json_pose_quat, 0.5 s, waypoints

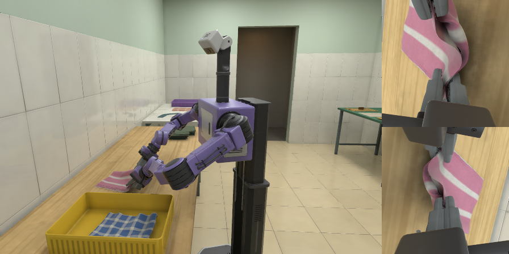R 468 -155 82, 65 15 -75, 73 17 66, 3. L 507 -78 30, 58 -50 -64, -64 21 -74, 12. Base. Camera 443 1107 616, -20 -95 -24, -98 21 -1
{"right": {"position": [0.468, -0.155, 0.082], "rotation": [0.220, 0.582, 0.731, 0.279], "gripper": 0.003}, "left": {"position": [0.507, -0.078, 0.030], "rotation": [0.127, -0.481, 0.768, -0.403], "gripper": 0.012}, "base": [0.000, 0.000, 0.000]}

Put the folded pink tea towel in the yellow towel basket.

{"right": {"position": [0.468, -0.154, 0.081], "rotation": [0.221, 0.585, 0.729, 0.279], "gripper": 0.000}, "left": {"position": [0.501, -0.076, 0.023], "rotation": [0.112, -0.507, 0.752, -0.407], "gripper": 0.001}}
